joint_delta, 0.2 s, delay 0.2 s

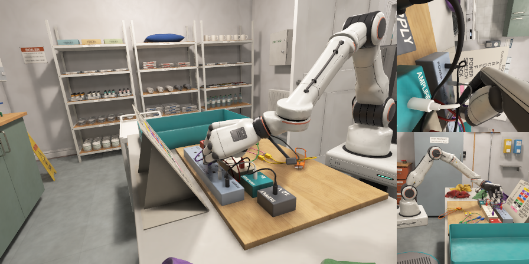R joints 1 29 98 -102 52 43, 740 -214 92, -5 -78 -62, 99 -13 9, 0, tips 19 51 176, 23 81 178, 9 64 88, -14 62 79, -31 60 72. Torso joints 390. Base. Camera 1134 312 388, -53 -80 -29, -82 57 -6

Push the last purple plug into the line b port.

R510495515495478541500t504519494i503480493m500500500r500500499l501500500 B500500500
